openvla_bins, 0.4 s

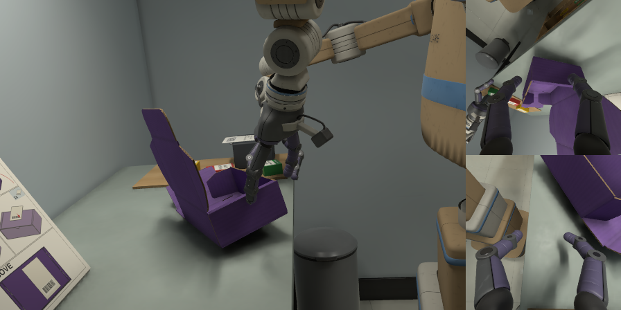R 96 47 1005, -1 88 -47, -99 7 15, 70, tips 0 -44 146, 0 43 147. L 66 40 737, -7 80 59, -68 40 -62, 81, tips 0 51 151, 0 -46 152. Base. Camera 344, -11 -96 -24

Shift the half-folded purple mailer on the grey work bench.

128 130 128 128 128 128 142 128 128 128 128 128 128 125 123 149 102 92 102 114 128 142 125 128 108 127 128 128 128
